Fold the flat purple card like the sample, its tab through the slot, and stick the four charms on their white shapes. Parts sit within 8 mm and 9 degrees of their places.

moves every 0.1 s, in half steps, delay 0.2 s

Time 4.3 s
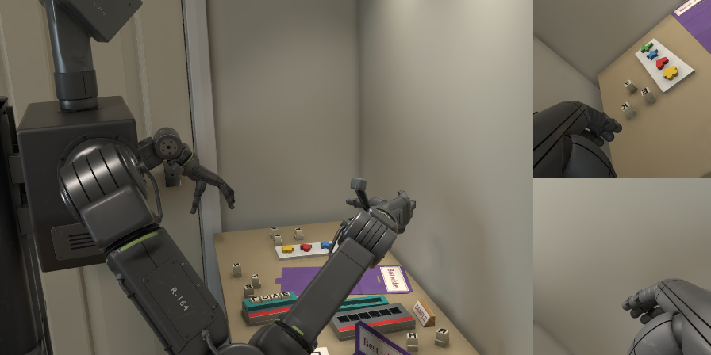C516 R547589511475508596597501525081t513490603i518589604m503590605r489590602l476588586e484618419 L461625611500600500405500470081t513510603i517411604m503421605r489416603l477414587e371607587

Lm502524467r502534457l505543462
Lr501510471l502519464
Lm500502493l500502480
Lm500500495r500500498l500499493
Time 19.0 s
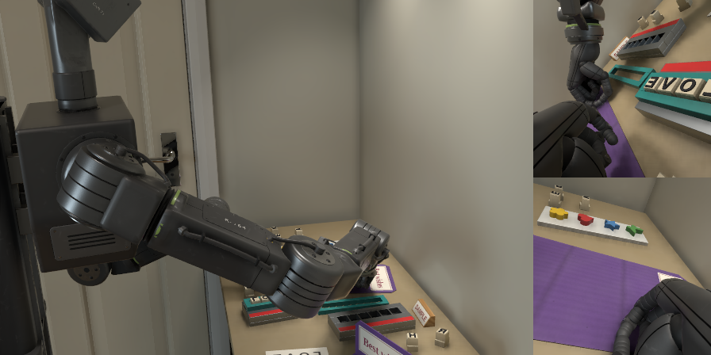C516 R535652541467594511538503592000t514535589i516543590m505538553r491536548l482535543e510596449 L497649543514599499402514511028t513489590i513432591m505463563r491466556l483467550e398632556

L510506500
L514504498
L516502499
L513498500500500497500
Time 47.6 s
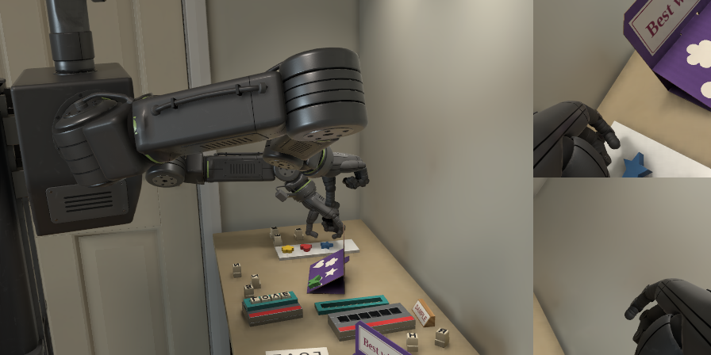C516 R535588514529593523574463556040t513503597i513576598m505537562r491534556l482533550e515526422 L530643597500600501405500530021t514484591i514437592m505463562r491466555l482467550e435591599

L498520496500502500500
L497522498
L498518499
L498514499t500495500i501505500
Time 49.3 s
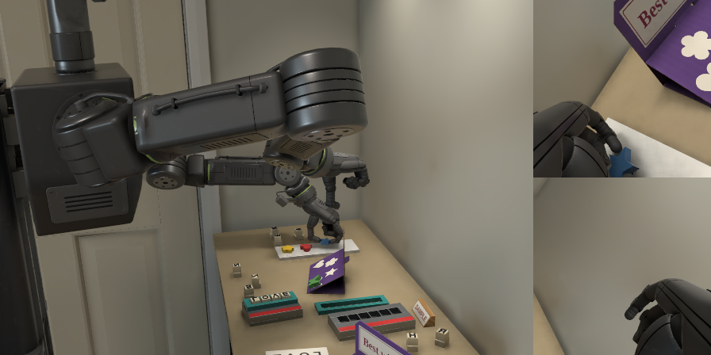C516 R535588514529593523574463556040t513503597i513576598m505537562r491534556l482533550e515526422 L530645597500600501405500531013t514479590i514442591m505463559r491466553l483467548e435592598

Lt500495499r500500498
Li501505498m500500498r500500498l500499498
Lt500494498i501506498m500499498r500499498
hold
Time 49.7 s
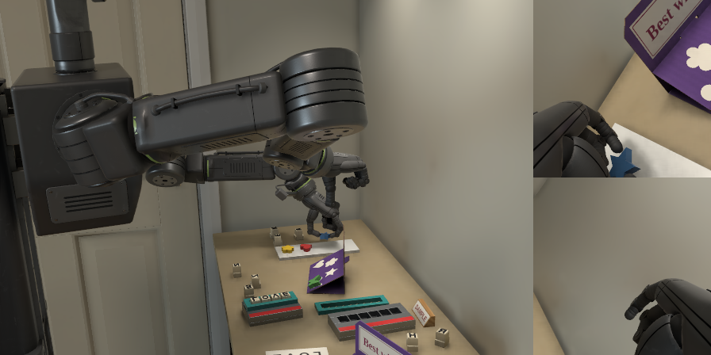C516 R535588514529593523574463556040t513503597i513576598m505537562r491534556l482533550e515526422 L530642597500600501405500531013t515479591i515443592m505463556r492466551l482467546e435591599

L498494499m500499498r500499498l500499499
L497478490499504502500l500499499
L496458479495510504500
L493438454492536504500t501493497i501507497r500499499l500499499
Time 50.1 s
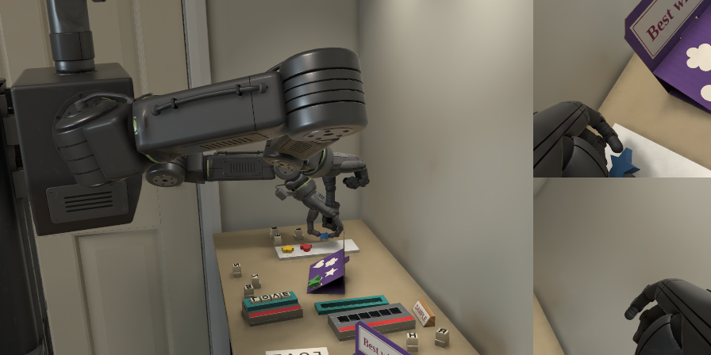C516 R535588514529593523574463556040t513503597i513576598m505537562r491534556l482533550e515526422 L530642597500600501405500531014t514479591i515443592m505462553r492465548l482466544e435591599

L487428432490564503500
L482436415492588491500t501492497i501508497
L477450409493602477500t500491497i501509496
L476468406497606462500e510504493
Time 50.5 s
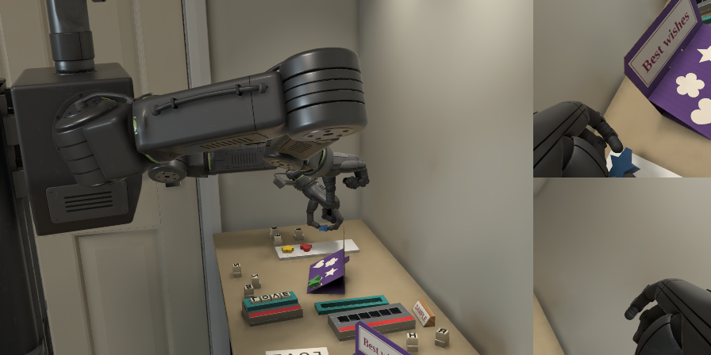C516 R535588514529593523574463556040t513503597i513576598m505537562r491534556l482533550e515526422 L529632589498600497414500552014t515479591i515443592m505462553r492464547l481465543e438588600

L476482406501604453500e505502496
L475496405512600446500e502506494
L475510402517594442500
L479532393524580443500
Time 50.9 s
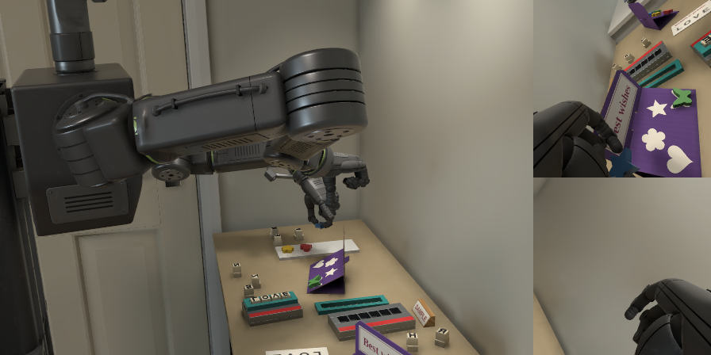C516 R535588514529593523574463556040t513503597i513576598m505537562r491534556l482533550e515526422 L526627573516598493460513591014t514479591i514443592m505462553r492464547l481465543e438588600

L486550391526562447500
L494558410522538461500
L502554438513518477500
L503536470
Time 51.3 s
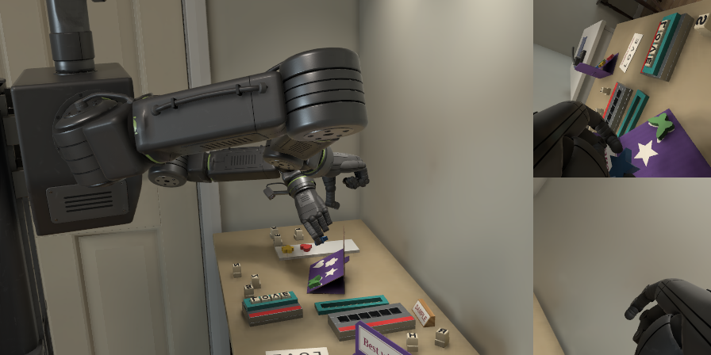C516 R535588514529593523574463556040t513503597i513576598m505537562r491534556l482533550e515526422 L524633556544589493508504600014t514479591i514443592m505462553r492464547l481465543e437594596

hold
hold
L498500499
hold
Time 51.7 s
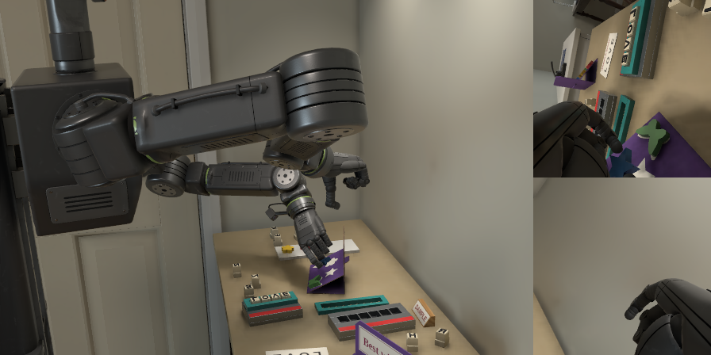C516 R536588514529593523574463556040t513503597i513576598m505537562r491534556l482533550e515526422 L525639550550587494512500599014t514479591i514443592m505462553r492464547l481465543e437596593

hold
L501506498
L507512498
L510520497
L512520497503502500500
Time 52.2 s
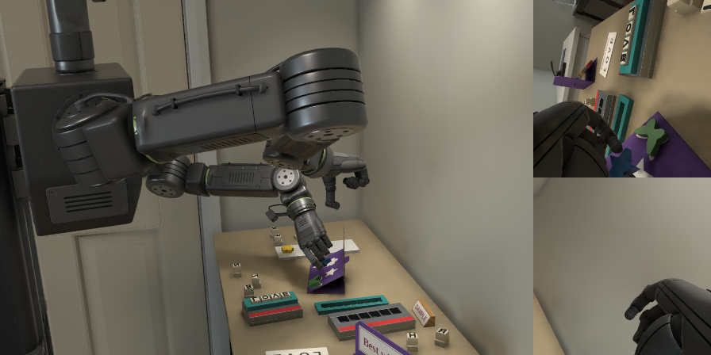C516 R535588514529593523574463556040t513503597i513576598m505537562r491534556l482533550e515526422 L526640550550587494512500599014t514479591i514443592m505462553r492464547l481465543e438596592

L508518499
L507514498
L504510498
L503510500
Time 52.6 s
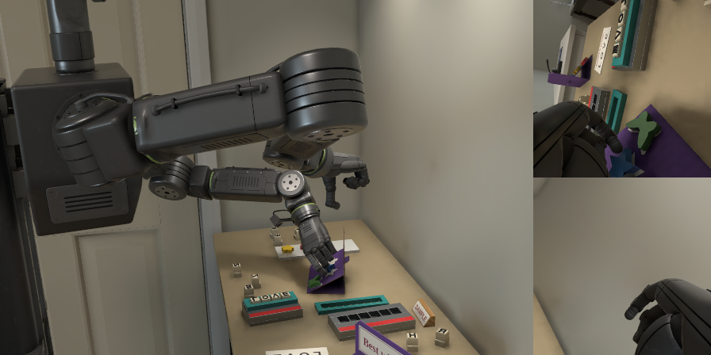C516 R535588514529593523574463556040t513503597i513576598m505537562r491534556l482533550e515526422 L528643550550587494513499599014t514479591i514443592m505462553r492464547l481465543e440597591

hold
Lt500493498i501507497
L498500499t500498499i500503499
L497496498t500501500i500499500
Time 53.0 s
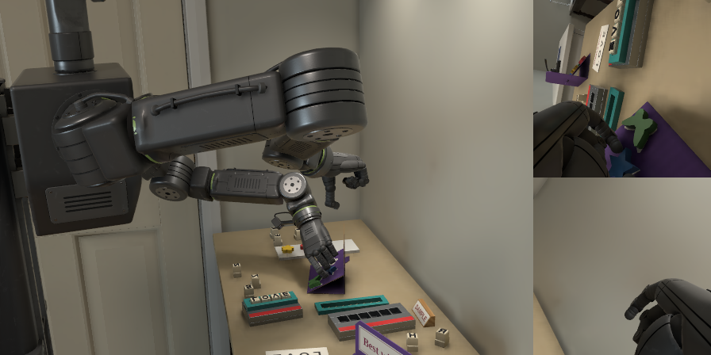C516 R535588514529593523574463556040t513503597i513576598m505537562r491534556l482533550e515526422 L528644550550587495513499599014t514479591i514443592m505462553r492464547l481465543e440597590

L496496495t500502500
L495496491t500503500i500498500
L496498489t500503500i500497500
L496498489t500503500i500496500m500500501r500500501l500500501
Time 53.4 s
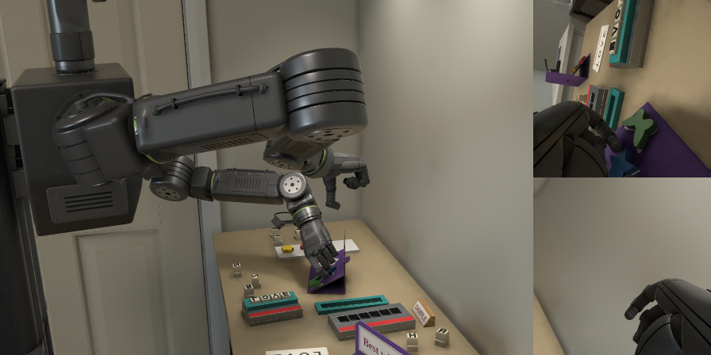C516 R536588514529593523574463556040t513503597i513576598m505537562r491534556l482533550e515526422 L528644549550587495513499599016t514481591i514442592m505462553r492464547l481465543e440597590

L495494494
L493490500
L489482504m500501502r500500501l500500501
L485478503m500501504r500502503l501502503
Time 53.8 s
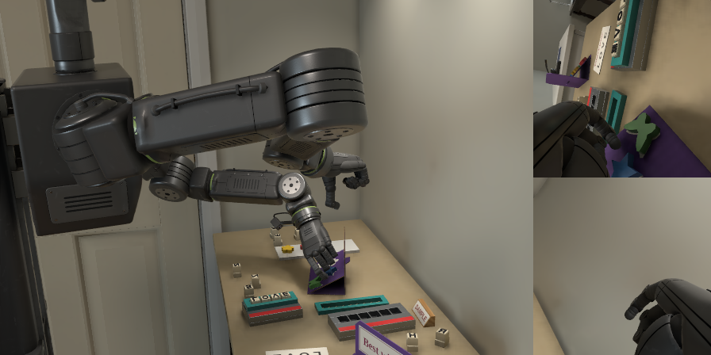C516 R535588514529593523574463556040t513503597i513576598m505537562r491534556l482533550e515526422 L527643548550587495513499599021t514484590i514438592m505462554r492464548l481465544e440597590

L486476502m500501506r500501503
L487480500m500500505r500503503l500501502
L493486500m500500504r500502503l501501503
Lm500500503
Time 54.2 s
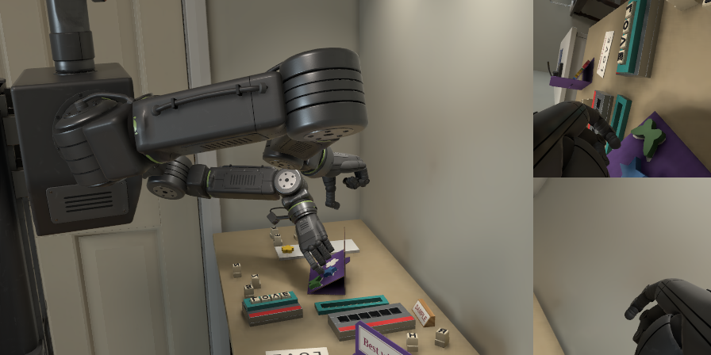C516 R535588514529593523574463556040t513503597i513576598m505537562r491534556l482533550e515526422 L526640549550587495513499599020t514484591i514438592m505463558r492466551l482467546e438597592

Lr500500502
Ll500500502
Lr500499501
hold
L494490498497496498500t499501500i499499500r500499501
L492476494494492495500
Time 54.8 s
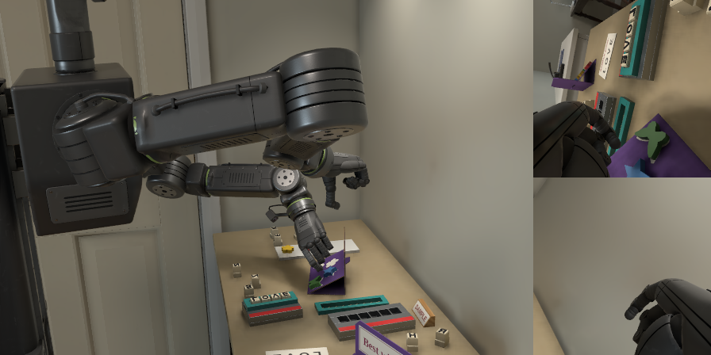C516 R535588514529593523574463556040t513503597i513576598m505537562r491534556l482533550e515526422 L525639549550587495513499599020t514484591i514438592m505463562r492467554l482467550e438596593

L484464498483474492500t500501500
L478460509467450490500
L474464520453428489500
L474470530441414492500
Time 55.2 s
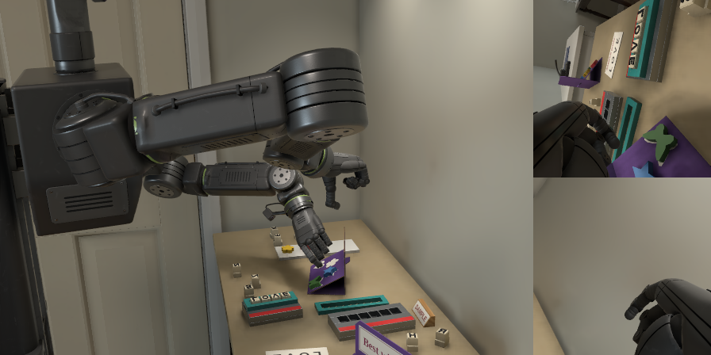C516 R536588514529593523574463556040t513503597i513576598m505537562r491534556l482533550e515526422 L524635548553585494504504600022t513485591i513437592m505463562r492466555l482467550e431597594

L476480534435410496500
L479486537435408503500
L483490535435408508500e410558423
L484492533435406513500e424578373
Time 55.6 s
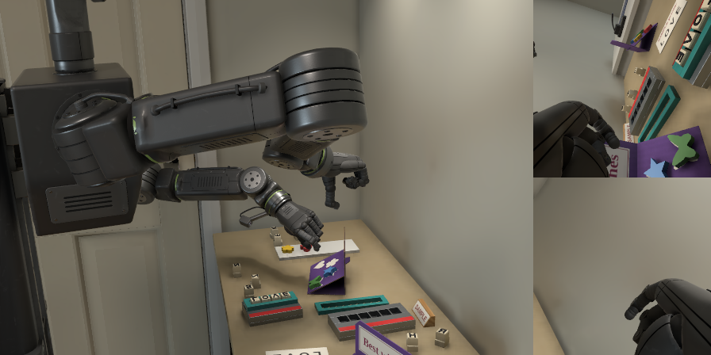C516 R535588514529593523574463556040t513503597i513576598m505537562r491534556l482533550e515526422 L520630552558581494464532588022t514485591i513437592m505463562r492466555l482467550e417600594

L486494535437404517500e440588322
L485498539440402519500e465578299
L483502542443400524500e489556307
L483506542446398527500e513534333
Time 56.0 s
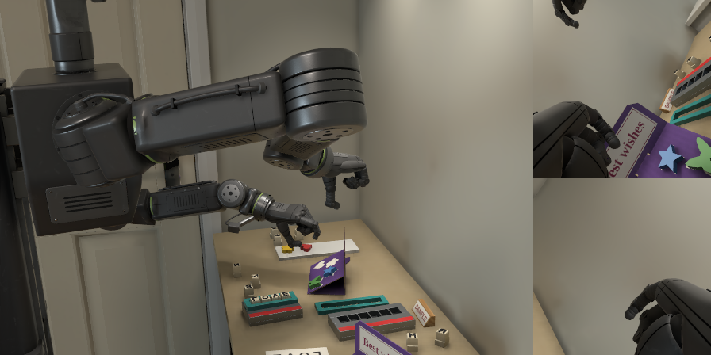C516 R535588514529593523574463556040t513503597i513576598m505537562r491534556l482533550e515526422 L518629559555583494423554533022t514485591i513437592m505463562r492466555l482467550e402615569

L483506545450396529500e533518362
L485504546456396531500e552508393
L482506559465404539500e566504450
L476512580479420550500e575500520
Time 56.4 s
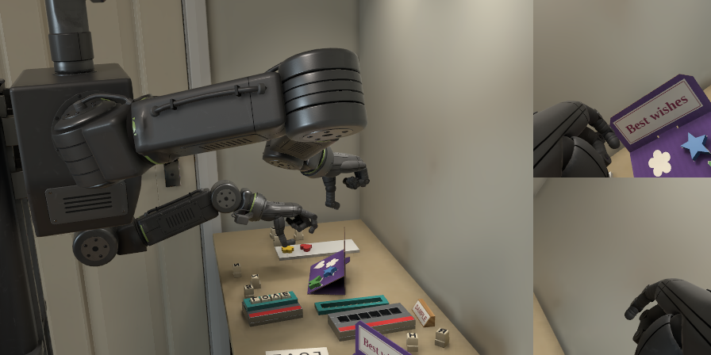C516 R535588514529593523574463556040t513503597i513576598m505537562r491534556l482533550e515526422 L515629565546588495413544476022t514485591i513437592m505463562r492466555l482467550e404619549

L469528605492442557500e569496571
L464546626500466556500e548490608
L466556616502484547500e524484610
L475558584503496532500e511486581
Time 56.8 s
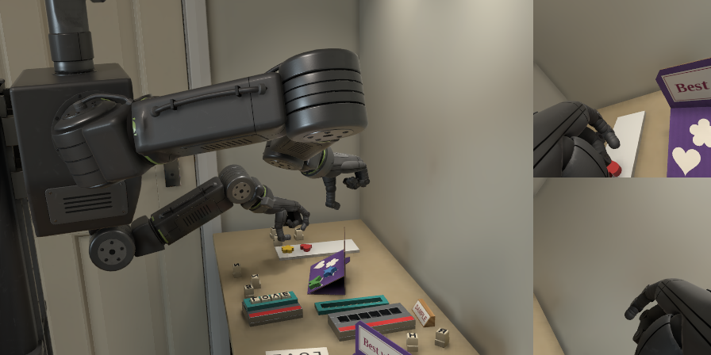C516 R536588514529593523574463556040t513503597i513576598m505537562r491534556l482533550e515526422 L510633580520598499430513430022t514485591i513437592m505463562r492466555l482467550e416619552

L485544546501500518500e504490544
L494526518501500508500
L496510505
hold
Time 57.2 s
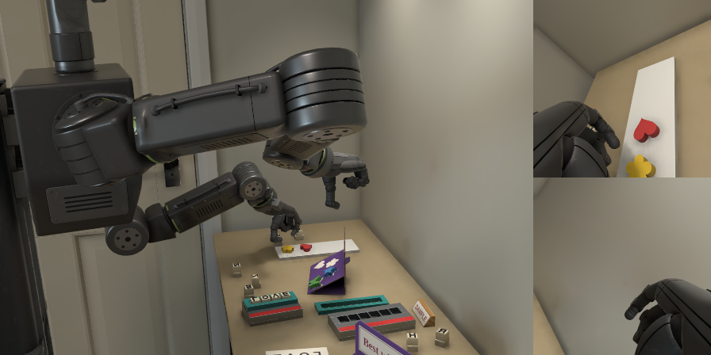C516 R535588515529593523574463556040t513503597i513576598m505537562r491534556l482533550e515526422 L506642593502600500431501428022t514485591i513437592m505463562r492466555l482467550e417617562

hold
hold
L500506497
L498512496
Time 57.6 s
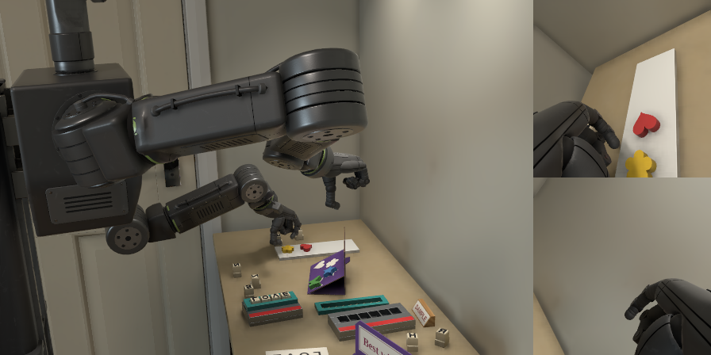C516 R535588514529593523574463556040t513503597i513576598m505537562r491534556l482533550e515526422 L506643594501600500431501428022t514485591i513437592m505463562r492466555l482467550e417617562

L498520496
L498522499
L498520499
L498516499
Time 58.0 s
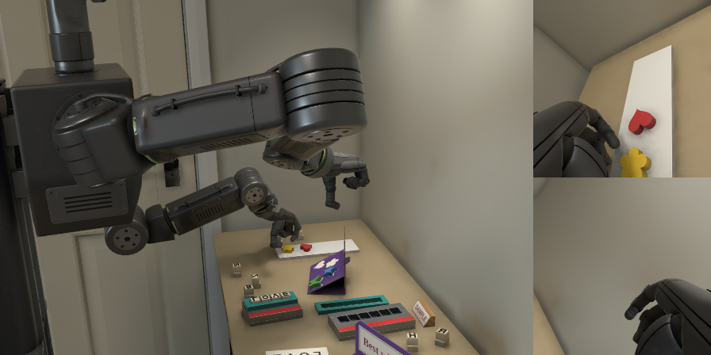C516 R535588514529593523574463556040t513503597i513576598m505537562r491534556l482533550e515526422 L506646594501600500431501428022t514485591i513437592m505463562r492466555l482467550e417617562

L498510499
hold
hold
Lt500497500i500503500
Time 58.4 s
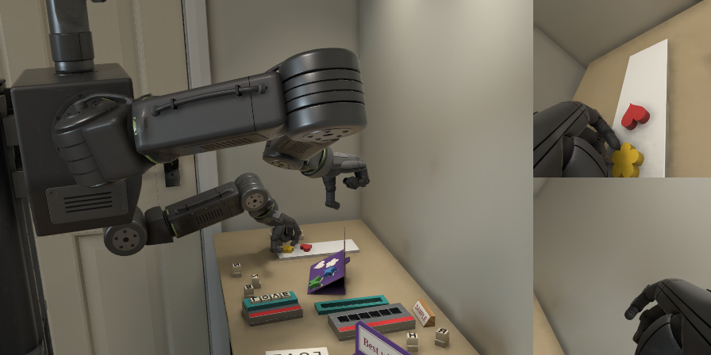C516 R535588514529593523574463556040t513503597i513576598m505537562r491534556l482533550e515526422 L506649594501600500431500428022t514485591i513437592m505463562r492466555l482467550e416617561

Lt501495500i501505500
L498500499i501505500
hold
Lt499500500i500501500
Lt499499499i500504498
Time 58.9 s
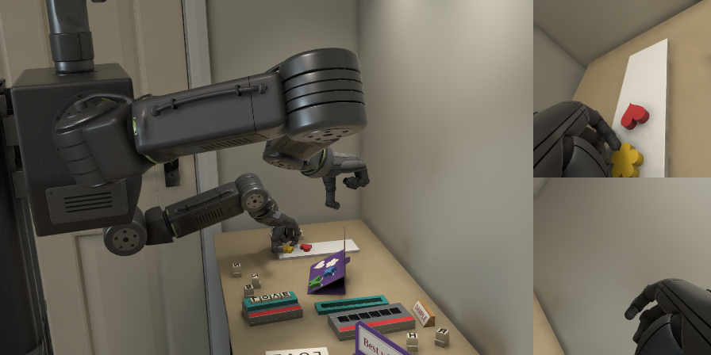C516 R535588514529593523574463556040t513503597i513576598m505537562r491534556l482533550e515526422 L506649593501600500431501428016t514481591i514441592m505463562r492466555l482467550e416617561

Lt500496498i501507497m500500497r500500498l500500498
Lt501493498i502509497
Lr500500497l501500498
Lt501492498i501509497m500500497l501500498
